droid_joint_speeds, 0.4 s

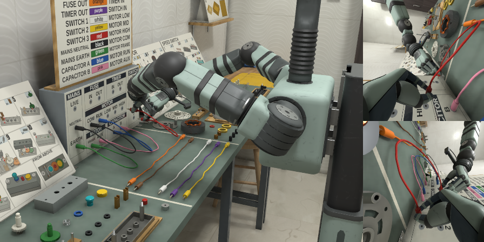R joints 114 46 35 79 -13 -35 -119, 627 -225 46, 55 21 -80, 0 97 25, 1, tips 12 30 104, 13 51 105, 6 37 56, -8 35 50. L joints 116 1 46 71 -5 -10 -91, 626 -132 110, 55 -23 -80, 3 97 -25, 2, tips 13 -29 104, 13 -50 106, 6 -38 55, -8 -35 49. Torso joints 659. Base. Camera -66 1184 566, 34 -88 -32, -93 -37 3

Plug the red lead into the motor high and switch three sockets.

[-0.02, -0.03, 0.01, -0.01, 0.00, 0.14, 0.01, 1.00, 0.000, 0.000, 0.000, 0.000, 0.000, 0.000, 0.000, 0.000, 0.000, 0.000, 0.000, 0.000, -0.04, -0.04, -0.01, -0.12, 0.02, -0.03, 0.02, 1.00, 0.000, 0.000, 0.000, 0.000, 0.000, 0.000, 0.000, 0.000, 0.000, 0.000, 0.000, 0.000, 0.000, 0.000, 0.000, 0.000]
